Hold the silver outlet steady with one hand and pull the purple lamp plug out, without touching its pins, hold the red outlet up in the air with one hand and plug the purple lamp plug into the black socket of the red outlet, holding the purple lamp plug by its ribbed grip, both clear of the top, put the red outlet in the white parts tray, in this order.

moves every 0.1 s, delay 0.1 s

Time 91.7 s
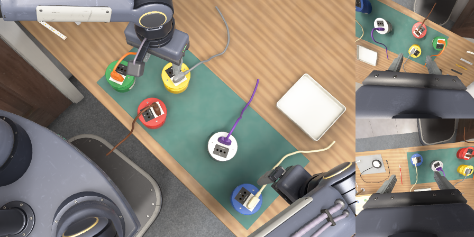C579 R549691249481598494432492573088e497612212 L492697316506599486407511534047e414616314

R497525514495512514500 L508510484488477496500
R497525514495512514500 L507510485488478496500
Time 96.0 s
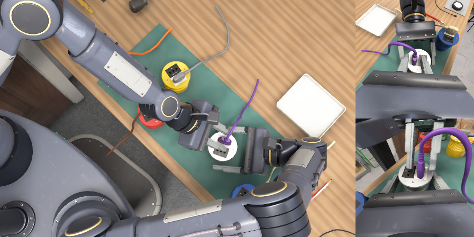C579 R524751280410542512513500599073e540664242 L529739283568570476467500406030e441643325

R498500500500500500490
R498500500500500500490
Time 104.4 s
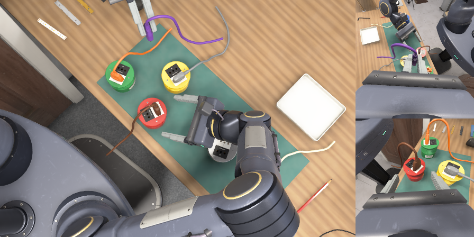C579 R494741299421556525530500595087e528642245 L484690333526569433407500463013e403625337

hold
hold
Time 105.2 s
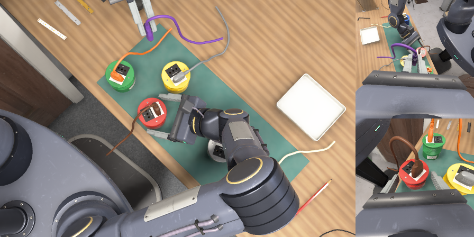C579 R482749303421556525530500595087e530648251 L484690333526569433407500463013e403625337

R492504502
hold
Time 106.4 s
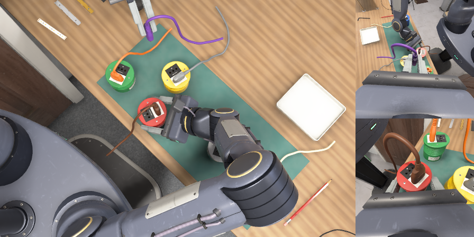C579 R480751304421556525530500595069e530649253 L484690333526569433407500463013e403625337

hold
hold
R500499500
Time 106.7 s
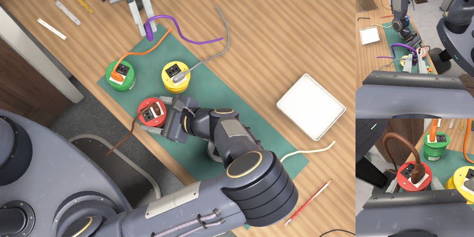C579 R479751304421556525530500595069e530649252 L484690333526569433407500463013e403625337

hold
hold
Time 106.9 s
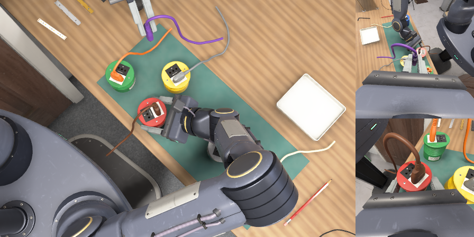C579 R480751304421556525530500595069e530649253 L484690333526569433407500463013e403625337

hold
R500492500 L500500497
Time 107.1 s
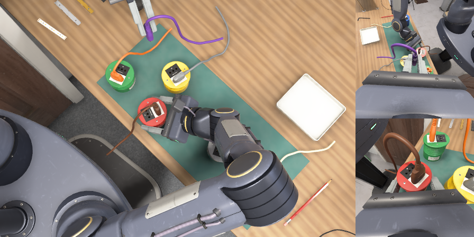C579 R480751304421556525530500595069e530649253 L484690333526569433407500463013e403625337

R501484500 L501501495
R502472501 L502501492
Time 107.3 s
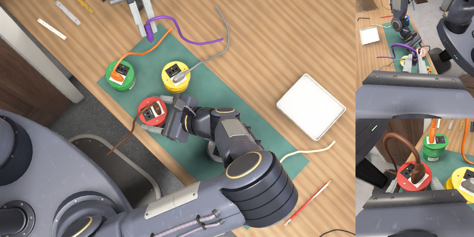C579 R480748304421556525530500595069e529646251 L485690332526569433407500463013e403625337

R504461502 L502501491
R507452506500501500500 L502501491
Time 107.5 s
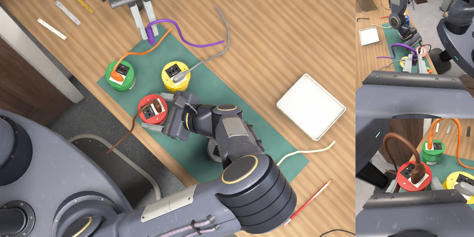C579 R481740304421556525530500595069e526640249 L485691330526569433407500463013e403625336

R510449511500502500500 L502501491
R514451520500503501500 L502502491
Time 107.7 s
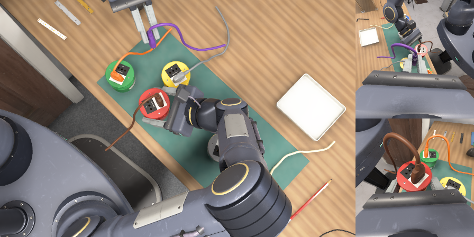C579 R483729307422557526532500595069e521633245 L486691328526569433407500463013e403625336

R517456526500505501500 L503502491
R516464525501505500500 L502501492
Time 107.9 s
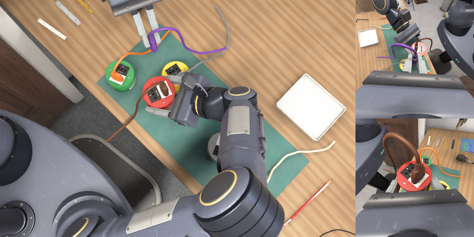C579 R487719313422556529535501594069e518629244 L487692327526569433407500463013e404624336

R512473519501504500500 L502500493
R506485510 L503500489
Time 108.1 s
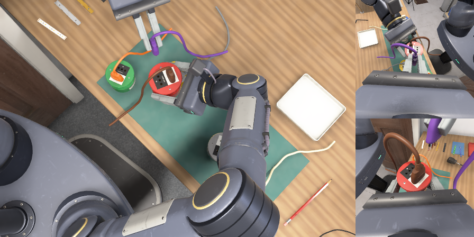C579 R490713317423556531538500593069e516627244 L487692325527569433407500463013e404624335

L505501484
L506501481
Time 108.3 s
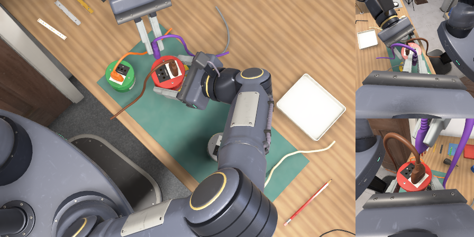C579 R491712318423556532538500592069e516627244 L489692322526569433407500463013e405624334

R499499499 L506501481
L505500484
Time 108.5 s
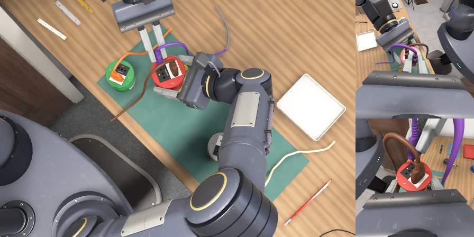C579 R491712318423556532538500592069e516627244 L490693318526569433407500463013e406623333

L504500487
L501500492
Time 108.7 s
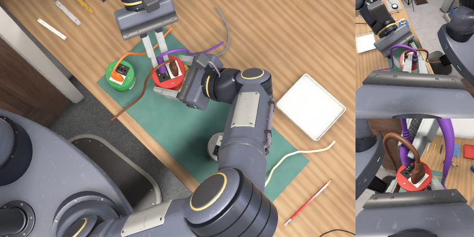C579 R491712318423556532538500592069e516627244 L491693315526569433407500463013e406623332

hold
hold
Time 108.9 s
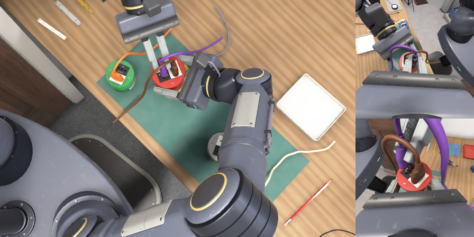C579 R491712318423556532538500592069e516627244 L491693314527569433407500463013e406623332

hold
hold
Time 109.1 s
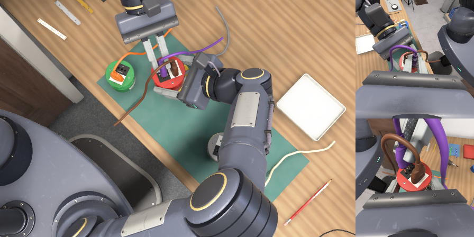C579 R491712318423556532538500592069e516627244 L491693314526569433407500463013e406623332

hold
L500501500
